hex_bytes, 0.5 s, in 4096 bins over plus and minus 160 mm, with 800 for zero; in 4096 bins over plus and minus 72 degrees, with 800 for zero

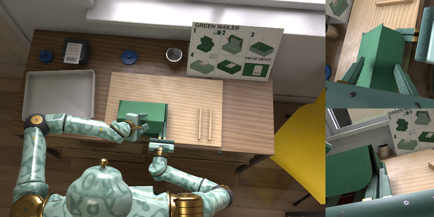R 9 1410 394, 9 7 99, 100 2 -9, 2. L -78 1351 388, 45 80 40, -7 48 -87, 62. Base. Camera 1516, 0 95 32, 100 0 0

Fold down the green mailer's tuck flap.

8107FD67A7FF7F97FDDA28358037868008008006E1800800800
